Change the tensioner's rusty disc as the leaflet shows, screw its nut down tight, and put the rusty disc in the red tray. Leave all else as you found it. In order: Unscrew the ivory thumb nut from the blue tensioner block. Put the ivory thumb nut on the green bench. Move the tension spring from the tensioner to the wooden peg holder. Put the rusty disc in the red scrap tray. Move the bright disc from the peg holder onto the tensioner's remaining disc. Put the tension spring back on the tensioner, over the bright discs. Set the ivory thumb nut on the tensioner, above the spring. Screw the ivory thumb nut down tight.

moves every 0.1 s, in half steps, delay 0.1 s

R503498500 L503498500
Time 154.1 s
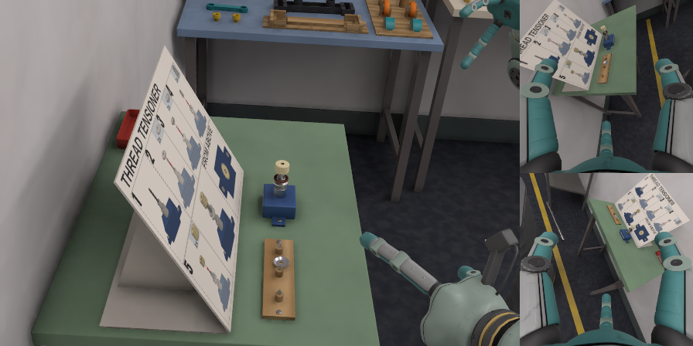C534 R617621547443547433424501565142t500418647i571541647m429541647e672657604 L551632388469544584593496537142t500582647i571459647m429459647e635579347

B503499502
B510498508
B521496517
B532494525
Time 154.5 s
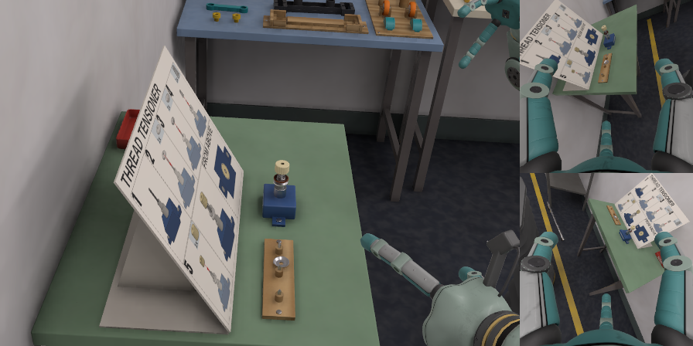C534 R615620547443547432423500564142t500418647i571541647m429541647e670657604 L551631386467544584593497538142t500582647i571459647m429459647e634579347

B542492532
B550491538
B555491544
B559490547
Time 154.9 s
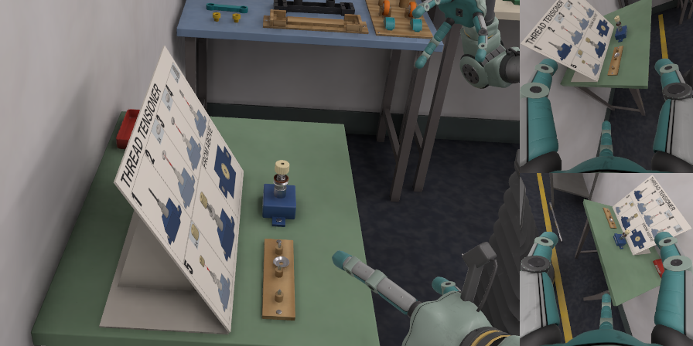C534 R590621545450547427418501557142t500418647i571541647m429541647e644657607 L542632380460545580589496546142t500582647i571459647m429459647e629580348

B560490548
B560490547
B557491545
L504496499 B553491541
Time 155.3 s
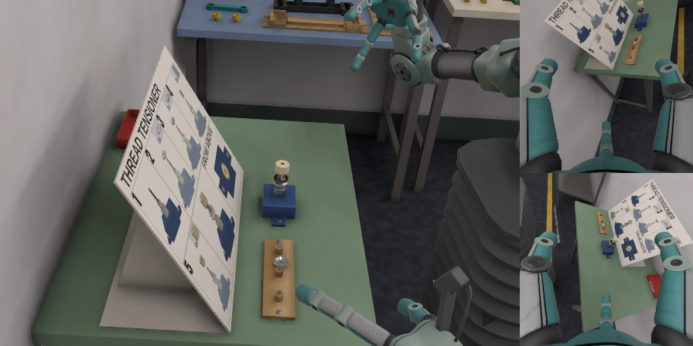C534 R558621538460547421411501545142t500418647i571541647m429541647e603657607 L531632368450545574582496558142t500582647i571459647m429459647e623579348

B546492536
B537493529
B526495521
B516497512
